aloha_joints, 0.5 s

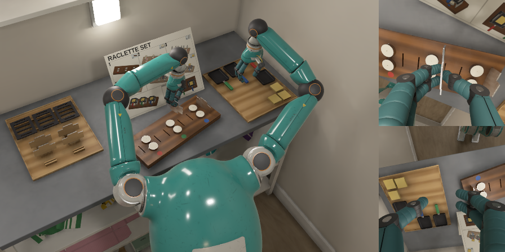R joints 155 88 -90 89 117 -115 -60, 468 -333 254, 1 0 -100, -14 99 0, 46, tips 0 -32 145, 12 31 146, -12 31 147. L joints 145 34 -87 71 -62 98 14, 507 -34 137, -5 7 -100, 58 -81 -8, 0, tips 0 7 145, 12 -6 146, -12 -7 146. Torso joints 347. Base. Camera -674 304 1431, 61 -21 -76, -28 -96 4
[2.528, 0.590, -1.519, 1.244, -1.076, 1.713, 0.247, 0.00, 0.000, 0.007, 0.145, 0.012, -0.006, 0.146, -0.012, -0.007, 0.146, 2.703, 1.528, -1.574, 1.552, 2.048, -2.007, -1.051, 0.37, 0.000, -0.032, 0.145, 0.012, 0.031, 0.146, -0.012, 0.031, 0.147, 0.347, 0.000, 0.000, 0.000]

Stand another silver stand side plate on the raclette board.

[2.514, 0.312, -1.515, 0.899, -1.126, 1.746, 0.044, 0.00, 0.000, -0.018, 0.129, 0.012, 0.016, 0.134, -0.012, 0.015, 0.135, 2.703, 1.528, -1.574, 1.552, 2.049, -2.007, -1.050, 0.37, 0.000, -0.032, 0.145, 0.012, 0.031, 0.146, -0.012, 0.031, 0.147, 0.347, 0.000, 0.000, 0.000]
